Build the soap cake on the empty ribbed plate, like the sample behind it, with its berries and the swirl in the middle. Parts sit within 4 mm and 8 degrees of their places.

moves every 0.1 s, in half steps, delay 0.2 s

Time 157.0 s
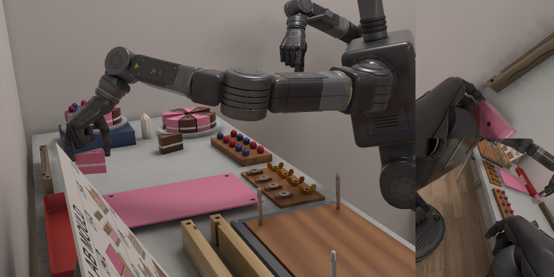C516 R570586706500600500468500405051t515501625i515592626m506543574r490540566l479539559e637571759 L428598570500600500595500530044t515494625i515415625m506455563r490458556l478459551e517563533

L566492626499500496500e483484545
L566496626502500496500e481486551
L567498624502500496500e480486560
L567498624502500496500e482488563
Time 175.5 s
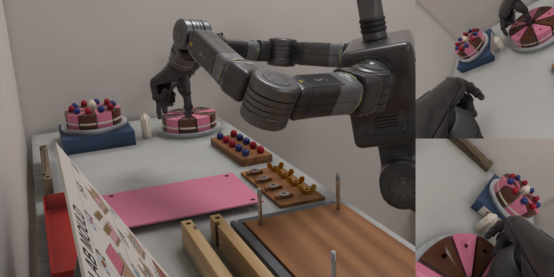C516 R469606686499600500405499468051t515502624i515592626m506544574r490540566l478539559e561572730 L477586601500600500566500425053t515499624i515407625m506456574r490460566l479461559e528564518

R601486418499468498500t500511500i500490500e518496521
R606498411499466498500t500511500i500490500e516500518
R608500410499464498500t499510500i500489500e511500512
R609500409499464498500t500509500i500488500
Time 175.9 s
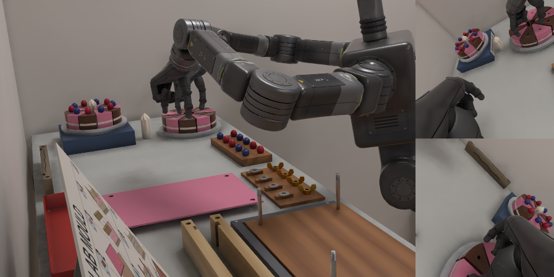C516 R485601673499600500412499452036t515512625i515583626m506544574r490540566l478539560e564570734 L477586601500600500566500425053t515499624i515407625m506456574r490460566l479461559e528564518

R604506413500466497500t500509500i500494500
R595522420500470497500t500502500i500495500
R575532437500476500500t500503500
R549532461500484500500t500502499i500493499
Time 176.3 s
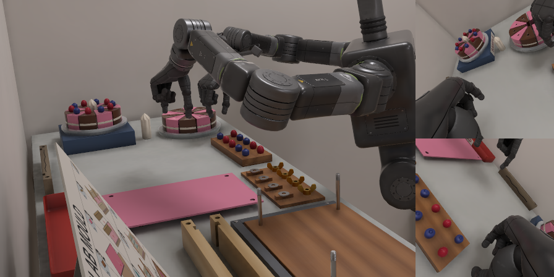C516 R505602656500600500426500433020t515523625i515572626m506544574r490540566l478539560e566570736 L477586601500600500566500425053t515499624i515407625m506456574r490460566l479461559e528564518

R526520481t500502500i500498500
R511510494499496498500
Ri500502500
hold
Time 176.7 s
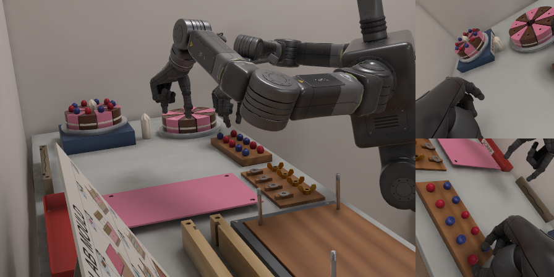C516 R513608648500600501432500427016t515525624i515567626m506544574r490540566l478539560e565574735 L477586601500600500566500425053t515499624i515407625m506456574r490460566l479461559e528564518

hold
R503506500
R503516500
R503526500e502508503
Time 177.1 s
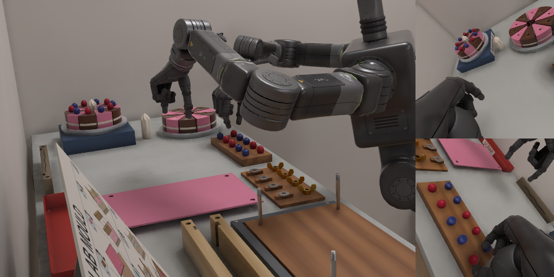C516 R513608648500600500433500426017t515524625i515569625m506544574r490540566l478539560e565574735 L477586601500600500566500425053t515499624i515407625m506456574r490460566l479461559e528564518

R502528503
R502524503
R503518500
R503508500
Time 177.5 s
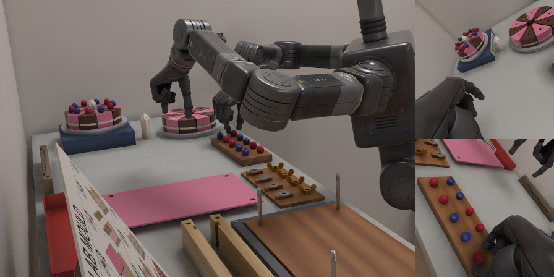C516 R513613648500600500433500426017t515524625i515569625m506544574r490540566l478539560e565576735 L477586601500600500566500425053t515499624i515407625m506456574r490460566l479461559e528564518

hold
hold
Rt500504500i500497500
Rt500506500i500495500
Rt500506500i500495500
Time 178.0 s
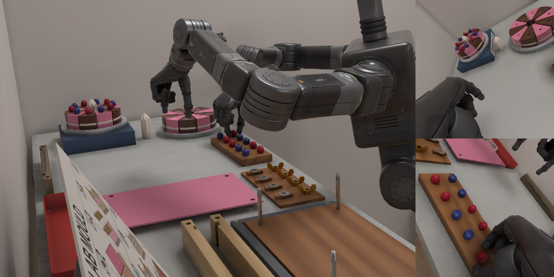C516 R514615648500600500433500426017t515524625i515569625m506544574r490540566l478539560e566577735 L477586601500600500566500425053t515499624i515407625m506456574r490460566l479461559e528564518

Rt500505500i500495500
Rt500505500i500495500
Rt500505500i501495500
Rt500501500i500498500
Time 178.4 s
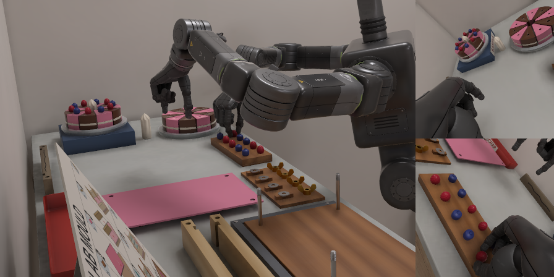C516 R514615648500600500433500426007t515531625i515563626m506544574r490540566l478539560e566577735 L477586601500600500566500425053t515499624i515407625m506456574r490460566l479461559e528564518

R501498502t500505498i501495498
Rt501509497i501491497m500500497r500500497l501500498
Rt501511496i502490496
Rt501511497i501490497m500500497r500500497l501500497
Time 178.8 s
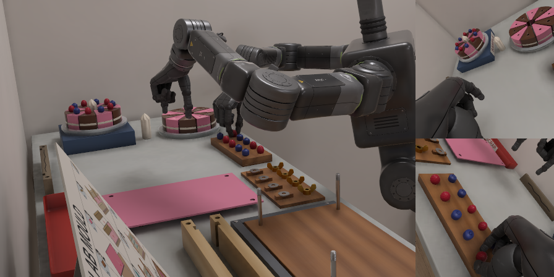C516 R513615648500600500433500426005t515532625i516561626m506544574r490540566l478539559e566577735 L477586601500600500566500425053t515499624i515407625m506456574r490460566l479461559e528564518

Rm500500497r500500497
Ri501489497m500500497r500500497l501500498
Rt501511497m500500497r500500497l500500498
Rm500500497r500500497l500500498
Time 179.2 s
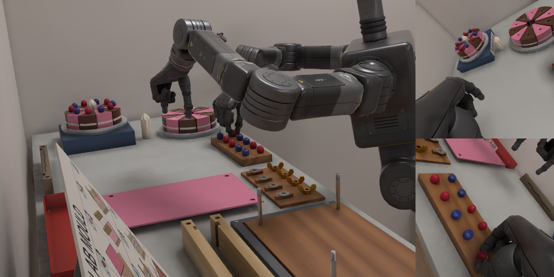C516 R513615648500600500433500426004t515534624i515561625m506544570r490540562l479540556e566577735 L477586601500600500566500425053t515499624i515407625m506456574r490460566l479461559e528564518

Rm500500497l500500498
R503492500m500500497r500501497l500501498
R503482500
R496460508m500500497l500501498
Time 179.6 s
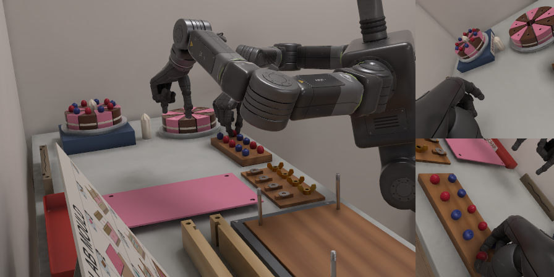C516 R513615648500600500433500426004t515533624i515560625m506544566r490540559l479540554e566577735 L477586601500600500566500425053t515499624i515407625m506456574r490460566l479461559e528564518

R487434522
R467422547m500501498r499501499l500501499
R448426574
R431448596
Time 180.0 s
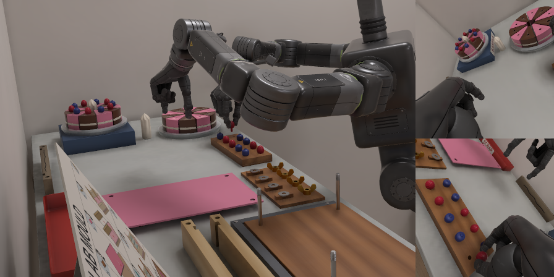C516 R512606651500600500433500426004t515533624i515560625m507544563r490540557l478541552e566574736 L477586601500600500566500425053t515499624i515407625m506456574r490460566l479461559e528564518

R424472609r500502499
R419490612e506502505
R417498614e499502498
R419498612e489500488
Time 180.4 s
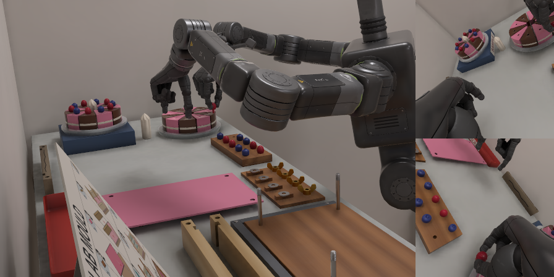C516 R498598669500600500433500426004t515533624i515560625m507545563r490542556l478542551e568571738 L477586601500600500566500425053t515499624i515407625m506456574r490460566l479461559e528564518

R417498614e479500478
R423498607
R428498598
R444498579
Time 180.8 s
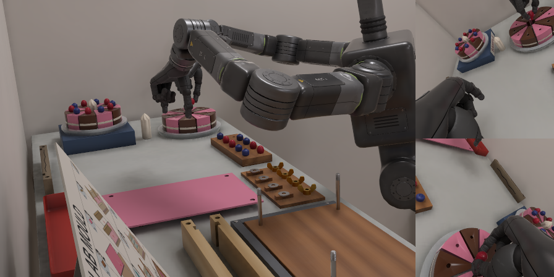C516 R482598690501600500433500426004t515533624i515560625m507545563r490543556l478542551e566571736 L477586601500600500566500425053t515499624i515407625m506456574r490460566l479461559e528564518

R465498551
R485498524501502502500
R496496508
hold
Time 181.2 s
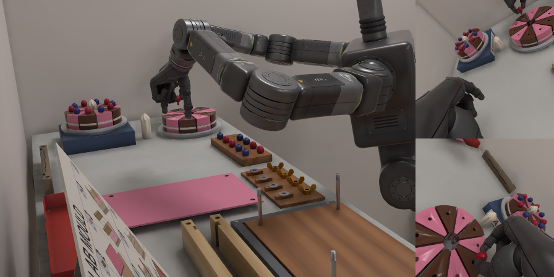C516 R472598703500600500433500426004t515533624i515560625m507545563r490543556l478542551e560570729 L477586601500600500566500425053t515499624i515407625m506456574r490460566l479461559e528564518

hold
hold
R504508499
R504516499
R504520499
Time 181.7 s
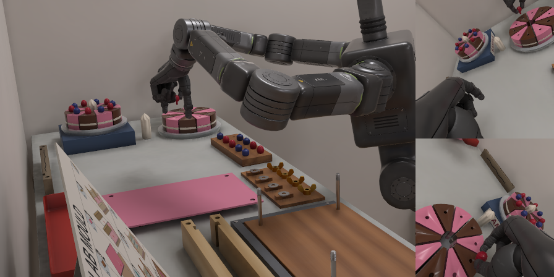C516 R471598704500600500432500427004t515533624i515560625m507545563r490543556l478542551e560569728 L477586601500600500566500425053t515499624i515407625m506456574r490460566l479461559e528564518

R503516500
R503512500
R503510500
R503508500
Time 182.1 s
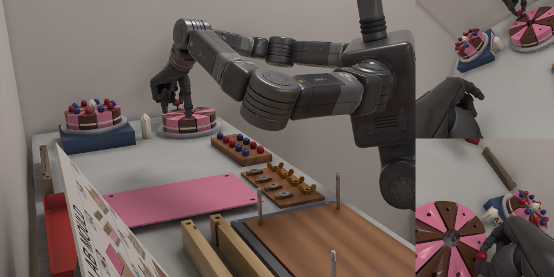C516 R471602704500600500432500427004t515533624i515560625m507545563r490543556l478542551e560572729 L477586601500600500566500425053t515499624i515407625m506456574r490460566l479461559e528564518

R503508500
hold
hold
hold
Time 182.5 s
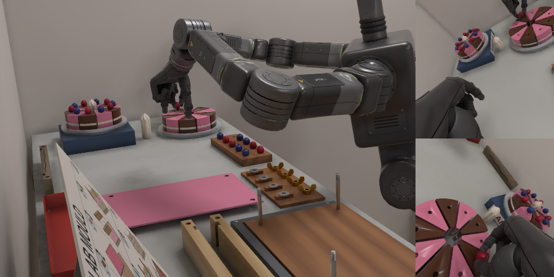C516 R471604703500600500432500427004t515533624i515560625m507545563r490543556l478542551e560573729 L477586601500600500566500425053t515499624i515407625m506456574r490460566l479461559e528564518

R503502500
R503506500
R503508500
R504506502t501509497i502491497
Rt500503499i500497499
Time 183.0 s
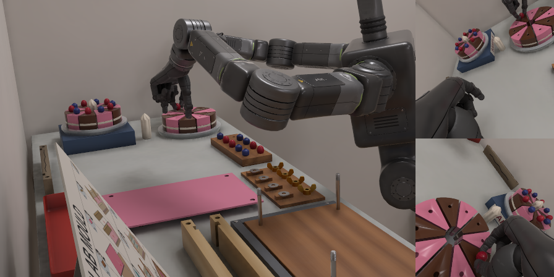C516 R471605703500600500432500427004t515533624i515560625m507545563r490543556l478542551e560573730 L477586601500600500566500425053t515499624i515407625m506456574r490460566l479461559e528564518

Rt500499500i500501500
R503498500t500499500
Rt500498500i500502500
Rt500498500i499502500
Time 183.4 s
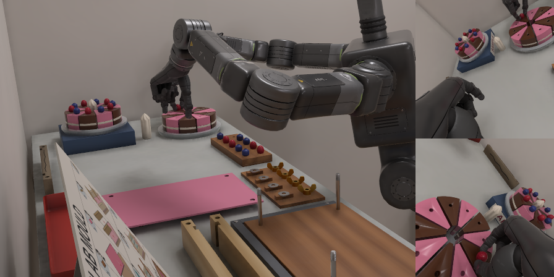C516 R472605704500600500432500427006t515532624i515562626m507545563r490543556l478542551e561574730 L477586601500600500566500425053t515499624i515407625m506456574r490460566l479461559e528564518

Rt500495500i499506500m500500502r500499501l500499501
Ri500504500r500499502l500498504
Ri500503500m500499507r500498506l500499503
Rm500497506r500499504l501498504
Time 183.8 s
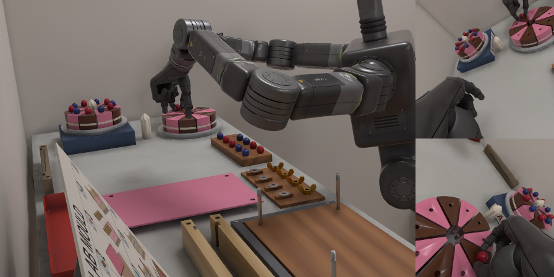C516 R471606704500600500432500427012t515529624i515566626m507545564r490542556l478541552e561574730 L477586601500600500566500425053t515499624i515407625m506456574r490460566l479461559e528564518

Rm500499507r500497504l501498503
Rm500500505r500498503l501499503
Rr500499503
Rl501500502
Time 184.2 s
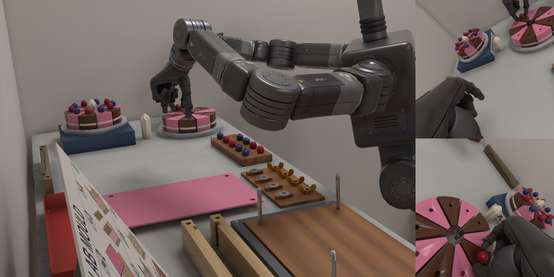C516 R471605704500600500432500427014t515527624i515567626m507543571r490540562l479538557e561574730 L477586601500600500566500425053t515499624i515407625m506456574r490460566l479461559e528564518

R503496500m499500501l500500502
R503486498r500501501
R508474491r500501501
R521466467r500501501e507482510
R536464438t500498500i500501500r500500501
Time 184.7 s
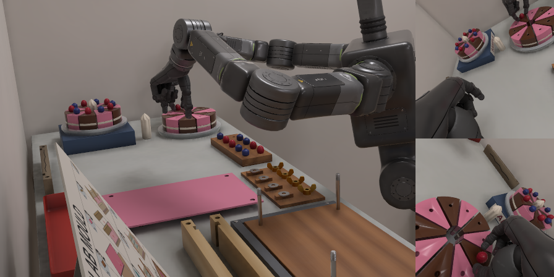C516 R472605703500600500432500427014t515526624i515567626m506543574r490539564l479538559e561574730 L477586601500600500566500425053t515499624i515407625m506456574r490460566l479461559e528564518

R554474405r500500501
R566488384
R572498372
R572500369e501496502
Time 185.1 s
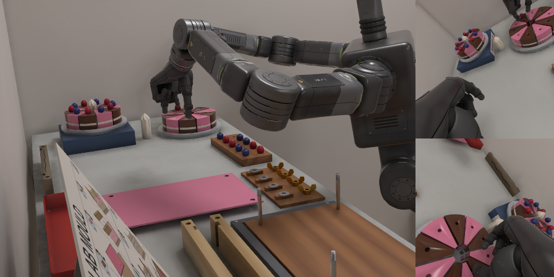C516 R477599693500600500432500427016t515525624i515568626m506543574r490540566l478539560e563571733 L477586602500600500566500425053t515499624i515407625m506456574r490460566l479461559e528564518

R574498368e494490492
R574502371e485488484
R570520376
R563540391
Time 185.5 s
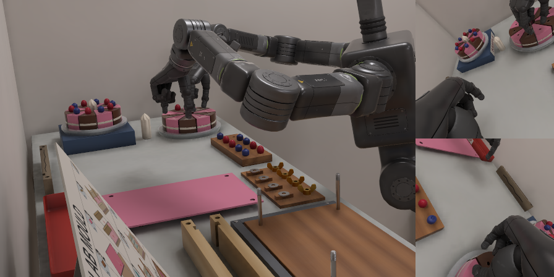C516 R491599668500600500432500427016t515525624i515568626m506543574r490540566l478539560e564571734 L477586601500600500566500425053t515499624i515407625m506456574r490460566l479461559e528564518

R544544422
R527536455
R512520483
hold
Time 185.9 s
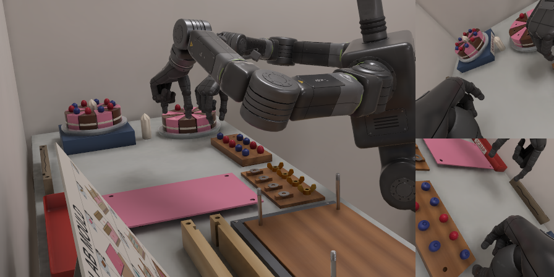C516 R502605647500600500432500426016t515525624i515568626m506543574r490540566l478539560e560572730 L477586601500600500566500425053t515499624i515407625m506456574r490460566l479461559e528564518

hold
R501498502
hold
hold
R504508502
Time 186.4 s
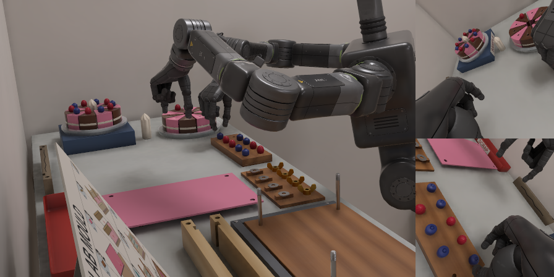C516 R503608645500600500432500427016t515525624i515568626m506543574r490540566l478539560e560573729 L477586601500600500566500425053t515499624i515407625m506456574r490460566l479461559e528564518

R504516502
R502526503
R501526502
R503524500
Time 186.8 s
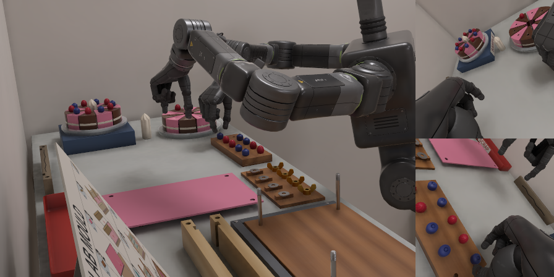C516 R504610645500600500432500427016t515525624i515568626m506543574r490540566l478539560e560574729 L477586601500600500566500425053t515499624i515407625m506456574r490460566l479461559e528564518

R503516500
R503506500
hold
hold
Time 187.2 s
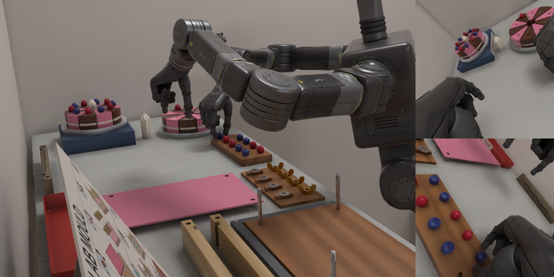C516 R503615645500600500432500427016t515525624i515568626m506543574r490540566l478539560e560577729 L477586601500600500566500425053t515499624i515407625m506456574r490460566l479461559e528564518

Rt500506500i500494500
hold
Ri500494500
Rt500505500i500493500
Rt500504500i500494500
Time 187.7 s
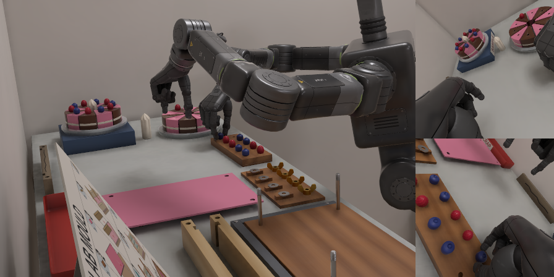C516 R504615645500600500432500427009t515529624i515564626m506543574r490540566l478539560e560577729 L477586601500600500566500425053t515499624i515407625m506456574r490460566l479461559e528564518

Rt500502500
Rt501504499i501495498
Rt501509497i502491496m500500497r500500497l501501498
Rt501512496i502489496
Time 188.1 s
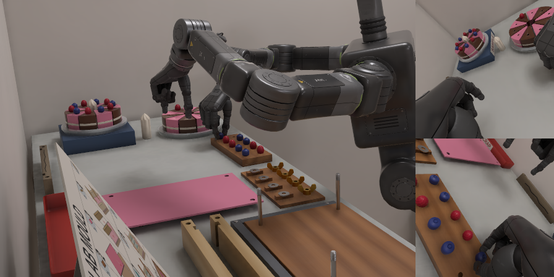C516 R504615645500600500432500427006t515530625i515560627m506543574r490540566l478539560e560577729 L477586601500600500566500425053t515499624i515407625m506456574r490460566l479461559e528564518

Rt501513496i502489496r500500497l501501497
Rm501500497r500500497l501500497
Ri502488497m501500497r500500497
Ri501488496m500500497r500500497l500500498
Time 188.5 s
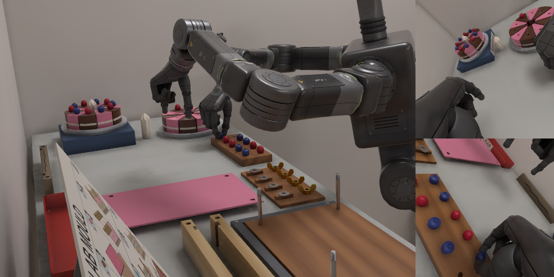C516 R503615645500600500432500427004t515532624i516559625m506543571r490540563l479540557e560577729 L477586601500600500566500425053t515499624i515407625m506456574r490460566l479461559e528564518

Rm500500497r500500497l500500498
Rm500500497l500500498
Rm500500497r500501497l500501498
R501490502
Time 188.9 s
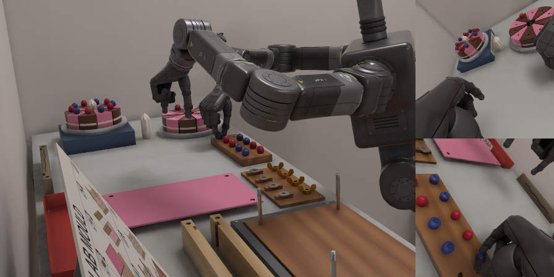C516 R503615645500600500432500427004t515532624i516559626m506544567r490540559l479540554e560577729 L477586601500600500566500425053t515499624i515407625m506456574r490460566l479461559e528564518

R501476504m500501497l500501498
R498448514
R491426532r499501499l500501499e509460508
R480422564
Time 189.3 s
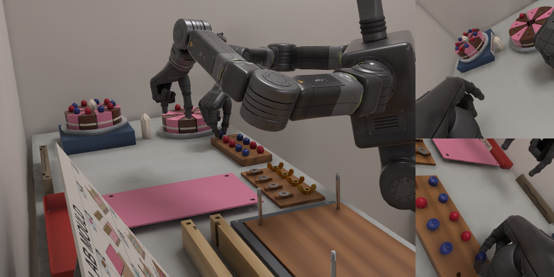C516 R503612645500600500432500426005t515532624i516559626m507544564r491541557l479541552e560576729 L477586601500600500566500425053t515499624i515407625m506456574r490460566l479461559e528564518

R467432594
R460460617r500502499
R456480625
R457494627
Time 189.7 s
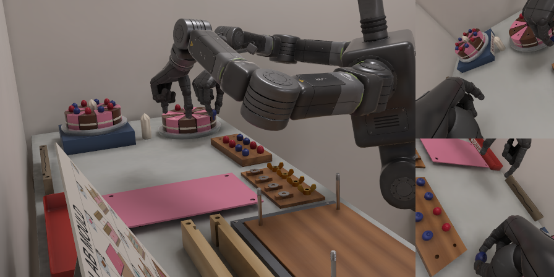C516 R498599658500600500432500427005t515532624i516559626m507545563r490542556l478542551e563570733 L477586601500600500566500425053t515499624i515407625m506456574r490460566l479461559e528564518

R456498629
R456498629e512502513
R457500627e508500507
R458496618e499494498
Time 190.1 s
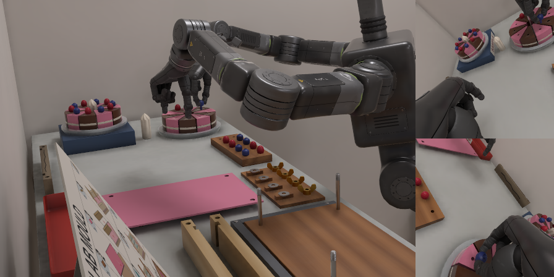C516 R489598682500600500432500426005t515532624i516559626m507545563r490543556l478542551e568572738 L477586601500600500566500425053t515499624i515407625m506456574r490460566l479461559e528564518

R465498601
R477498569
R490498540
R498496517
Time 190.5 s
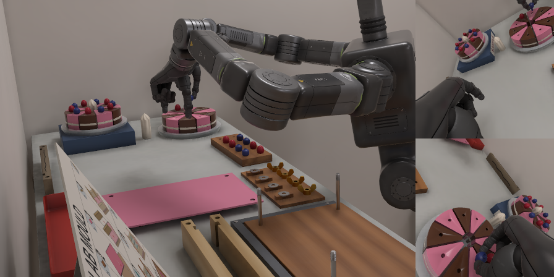C516 R481598704500600499432500427005t515532624i516559626m507545563r490543556l478542551e568571738 L477586602500600500566500425053t515499624i515407625m506456574r490460566l479461559e528564518

R501496504
hold
hold
hold
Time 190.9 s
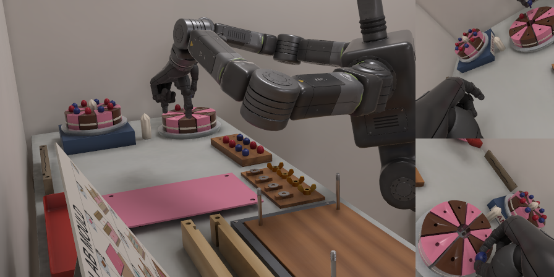C516 R480598707500600500432500427005t515532624i516559626m507545563r490543556l478542551e568571738 L477586602500600500566500425053t515499624i515407625m506456574r490460566l479461559e528564518

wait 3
R502506499
R502514496
R502520496
R502518499
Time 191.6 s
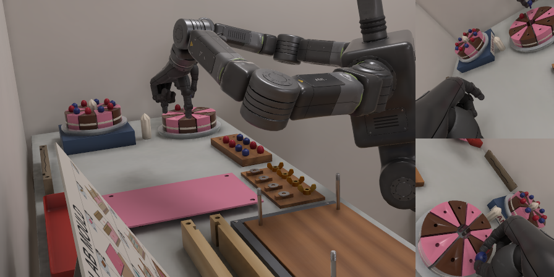C516 R480598707500600500432500427005t515532624i516559626m507545563r490543556l478542551e568571738 L477586601500600500566500425053t515499624i515407625m506456574r490460566l479461559e528564518

R503514500
R503510500
R503508500
R503508500
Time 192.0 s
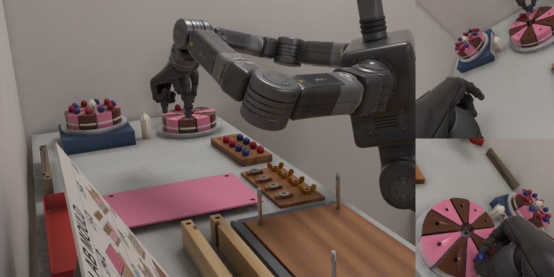C516 R480602706500600500432500427005t515532624i516559626m507545563r490543556l478542551e568573738 L477586602500600500566500425053t515499624i515407625m506456574r490460566l479461559e528564518

hold
hold
hold
R503502500
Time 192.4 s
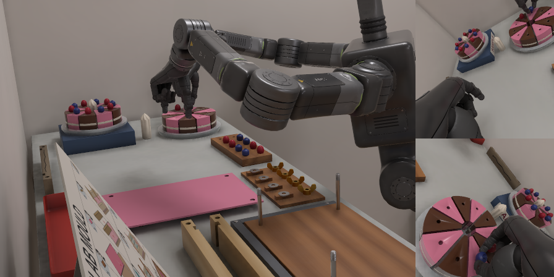C516 R480604706500600500432500427005t515532624i516559626m507545563r490543556l478542551e568574738 L477586602500600500566500425053t515499624i515407625m506456574r490460566l479461559e528564518

R503508500
R503508500
R501506502t502509498i502491498
Rt501503499i501497499
